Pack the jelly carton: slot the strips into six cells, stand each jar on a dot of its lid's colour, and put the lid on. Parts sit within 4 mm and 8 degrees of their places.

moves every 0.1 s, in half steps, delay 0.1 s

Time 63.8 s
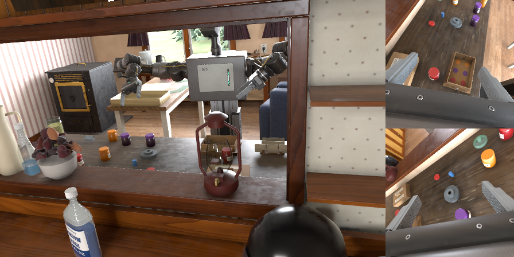C521 R403619681495558419414539533110e375589788 L543605616421560511517505598110e641581654

hold
R500496500 L500496500
R500484500e500484500 L500484500e500484500
R500468500e500468500 L500468500e500468500
R500454500e500456500 L500452500e500454500
R501444502e497462493 L501444502e498450501
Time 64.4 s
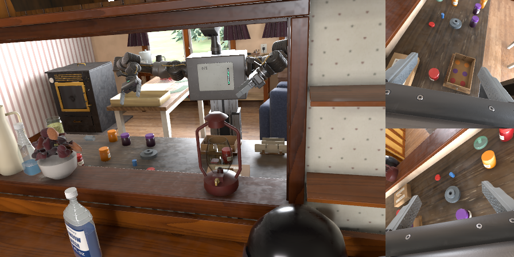C521 R403616681495558419414539533110e375586788 L543602616421560511517505598110e641578654

R501444502e497462493 L501446502e498450501
R500450500e498458496 L500450500e500452500
R502452499e499452498 L500452500e500452500
R502454499e500452500 L500452500e500452500
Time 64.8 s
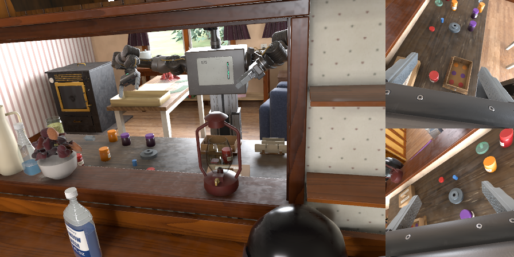C521 R403606681495558419414539533110e375578788 L543592616421560511517505598110e640569654

R502454499e500452500 L500454500e500454500
R500456500e500454500 L500456500e500456500
R500456500e501454502 L500458500e500456500
R500458500e500458500 L500460500e500458500
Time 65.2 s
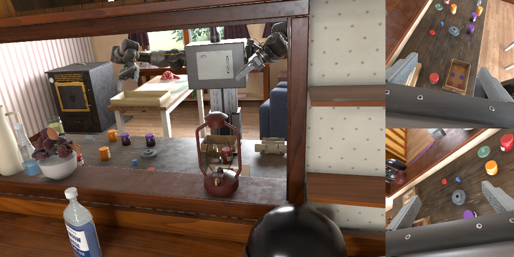C521 R403597681495558419414539533110e375569787 L543583616421560511517505598110e640560654

R500462500e501456502 L502462499e502460499
R500470500e503452507 L502468499e504464498
R500482500e501468508
Re502486504
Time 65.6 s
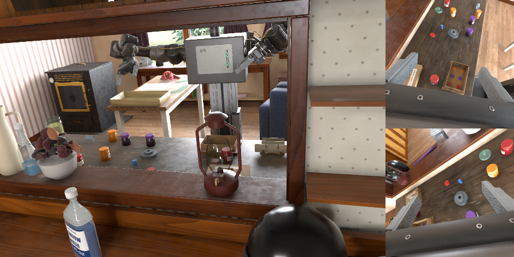C521 R403590681495558419414539533110e375560788 L543576616421560511517505598110e640552654

hold
hold
hold
hold
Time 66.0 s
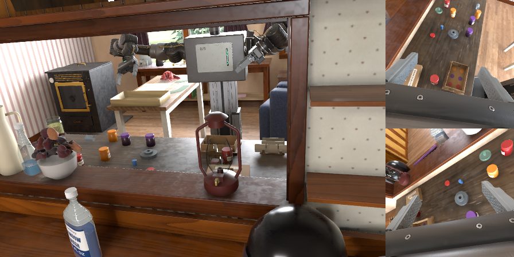C521 R403589681495558419414539533110e375559788 L543575616421560511517505598110e641551654

L503506501502490499500
L506516499504480500500
L512528497508470499500
L515534493511464500460
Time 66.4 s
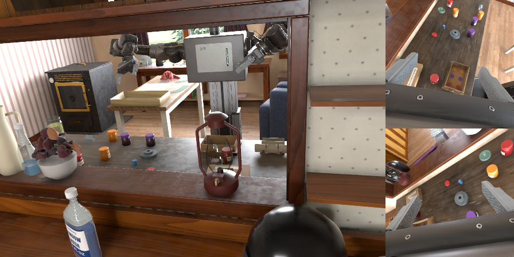C521 R403589681495558419414539533110e375559788 L543577616421560507512503599110e642553655

L515536493511460500460
L515538493510458498460
L515538495510458498460
L515538495510458498460
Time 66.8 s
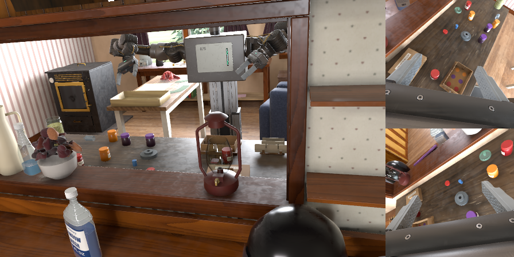C521 R403589681495558419414539533110e375559788 L546583615421561491487497599089e649558658

L517538494511458500460
L517540494511458500460
L519540494512458497473
L517540494512458497500
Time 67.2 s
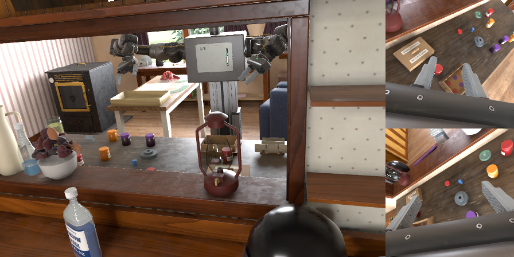C521 R403589681495558419414539533110e375559788 L549591614427563474460490591039e653562660

L517538494510458498500
L518540496510458498500
L521540497510458498500e494496496
L519540498510460498500
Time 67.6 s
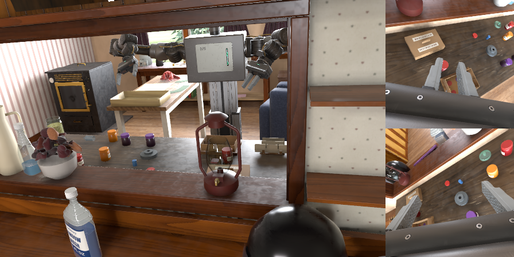C521 R403589681495558419414539533110e375559788 L553599613437566460436485575026e653564661

L518538496511460500500
L518538496513458499500
L521540497512458497500
L521540497510458498500
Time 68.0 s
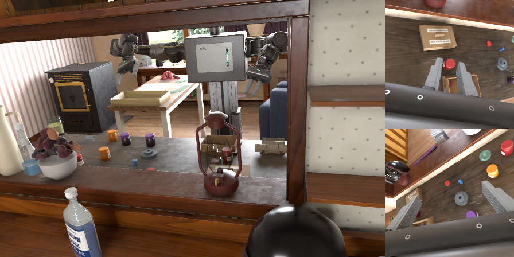C521 R403589681495558419414539533110e375559788 L556606612450570449418480554026e651563659

L522540499510458498500
L520540500512458497500e458476475
L520540500512458497500e452458476
L520538500510458498500e451450478
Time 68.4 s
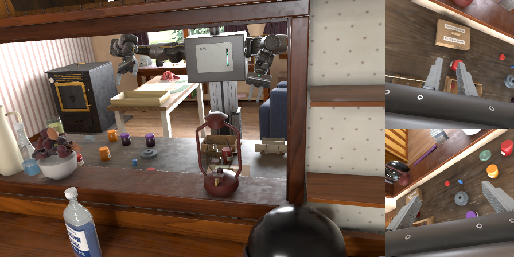C521 R403589681495558419414539533110e375559788 L560614612466575443406478528026e644561654

L520538500510458498500e447446480
L521540502512458497500e441444480
L522540501513456499500e433444482
L522540501513456499500e432448485
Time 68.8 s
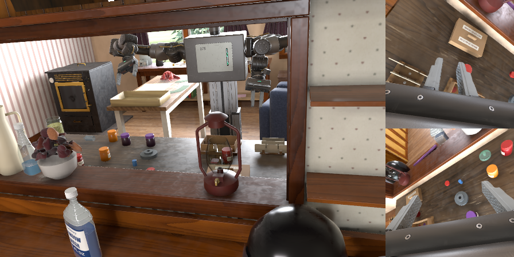C521 R403589681495558419414539533110e375558788 L564622612483579441402479500026e634552650

L521538502510458498500e428452486
L521538504510458498500e430468485
L521538504510458498500e434482486
L521540504512458497500e437488487
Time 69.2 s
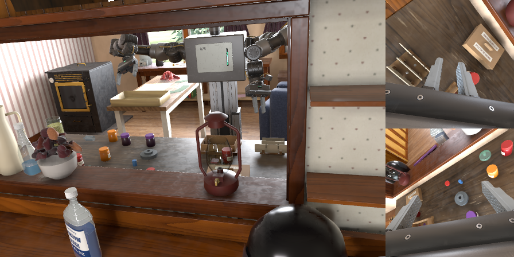C521 R403589681495558419414539533110e375559788 L568629612500583445406481471026e621543647

L521540504512458497500e444494488
L520538504513458499500e453506488
L520540506511458500500e461518487
L518540507510458498500
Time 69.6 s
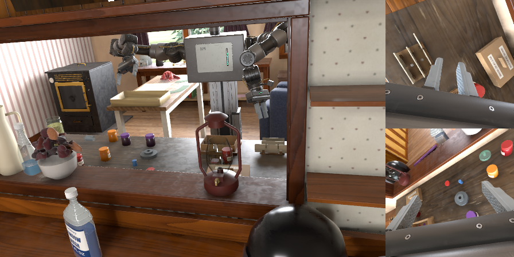C521 R403589681495558419414539533110e375559788 L572637613515587453418485445026e611542645

L518540507510458498500
L518538507512458497500e465520490
L518538507513460499500e466512493
L518536505511460500500e466516493
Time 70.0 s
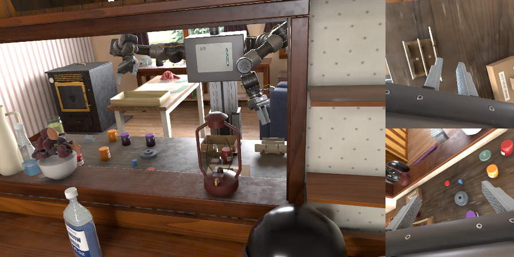C521 R403589681495558419414539533110e375558788 L575645614528590466436491423026e604547642

L517538508511460500500e474526492
L516536506510462498500
L513530505508468499500
L511522504506476499500
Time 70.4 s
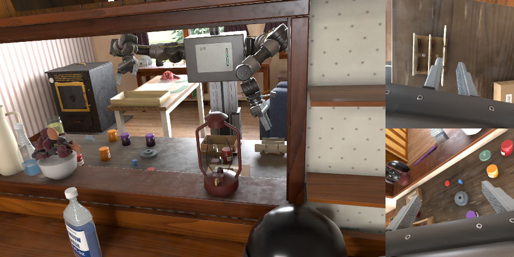C521 R403589681495558419414539533110e375559788 L579652615536591481459497409026e599551641

L505512502503486501500
hold
hold
hold
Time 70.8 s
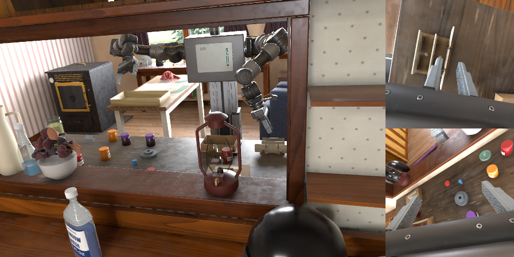C521 R403589681495558419414539533110e375559788 L580655616538592488470500405026e598554640

hold
L504522500
L508548499501500497500
L511568500
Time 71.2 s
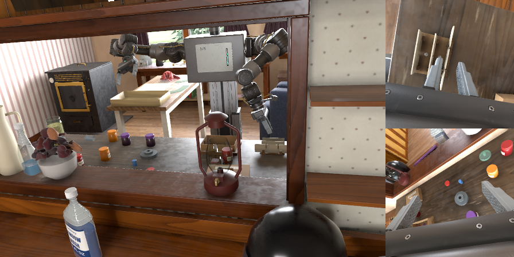C521 R403589681495558419414539533110e375559788 L580657616538592487469500405026e598555640

L508570499
L506564499
L503556501
L501548502
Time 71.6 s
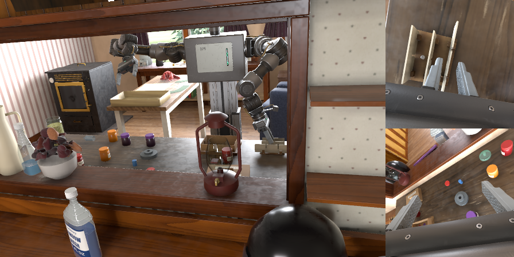C521 R403589681495558419414539533110e375559788 L582670615539591488470501405026e597564639

L500540500
L500528500
hold
hold
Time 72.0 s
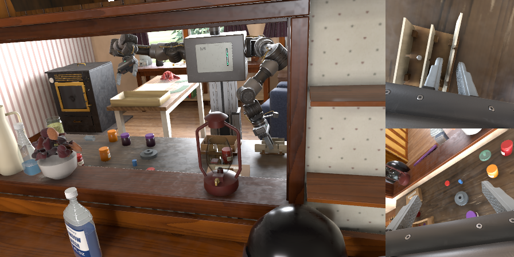C521 R403589681495558419414539533110e375559788 L582677615539591488470501405026e595571639

L500498500500500500474
hold
hold
hold
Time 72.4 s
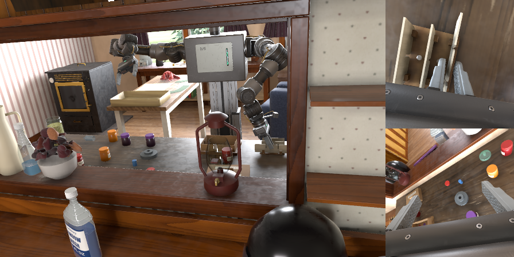C521 R403589681495558419414539533110e375559788 L582677616539591488470501405010e595571639

hold
hold
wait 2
L500472500e503472501
L498444501500502500500
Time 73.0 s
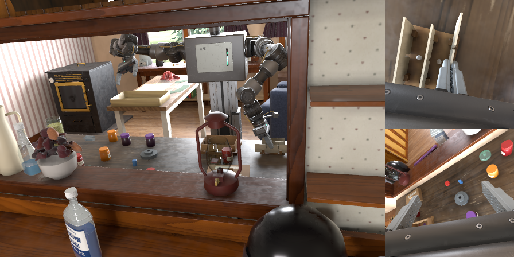C521 R403589681495558419414539533110e375559788 L582677615539591488469500405002e595571639

L491422504500514500500
L482422508502528499500
L475436509502538499500
L473456508504540498500
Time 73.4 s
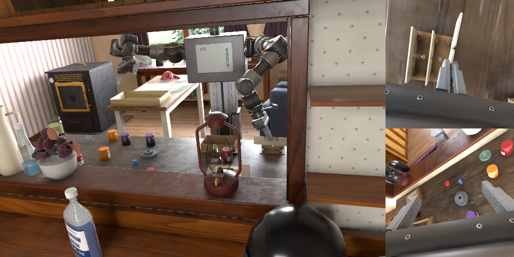C521 R403589681495558419414539533110e375559788 L580664616538591485461500408002e597561639

L473474508504542498500
L471484509504542498500
L472490510503542501500e493478503
L469492509503542501500e495484502
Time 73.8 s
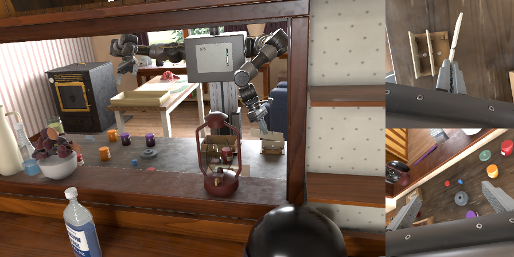C521 R403589681495558419414539533110e375559788 L575658618533591477438503422002e596554640

L469494509503542501500e495486502
L470498511502542499500
L472500510502542499500
L472502510502542499500e508506499
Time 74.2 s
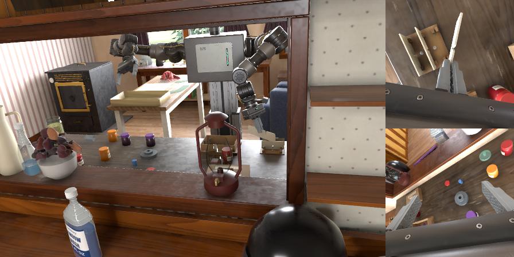C521 R403589681495558419414539533110e375559788 L569657619526592470419504442002e595552641

L469502509503542501500e516516497
L470502511503542501500e514516498
L470502511503542501500
L470504511502542499500
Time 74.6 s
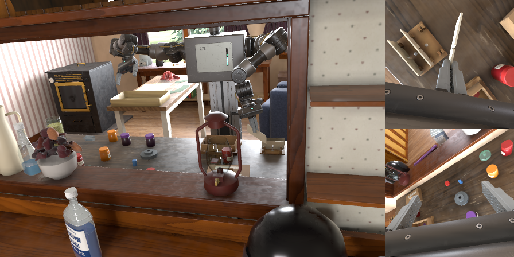C521 R403589681495558419414539533110e375558788 L563657621517592465406505467002e597553640

L470502511502542499500
L468504512502542499500e514514498
L471502513502542499500e525520497
L471504513503542501500e523522498
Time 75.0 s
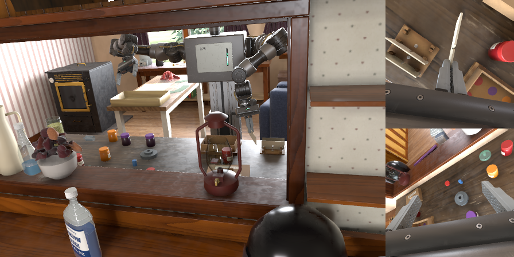C521 R403589681495558419414539533110e375559788 L556658624506593463400506498002e600556640

L473502512503542501500
L471502513502542499500
L471502513502542499500
L467502515504542498500
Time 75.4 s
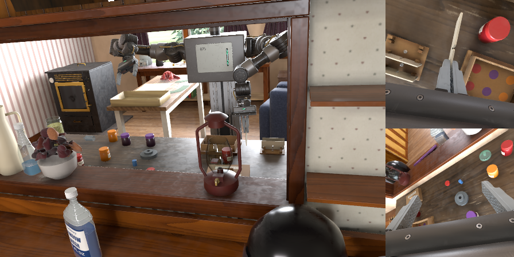C521 R403589681495558419414539533110e375559788 L552658626497593464403506522002e602557640

L469502514504542500500
L469502514503542501500
L472504515503544501500
L472504515502544499500
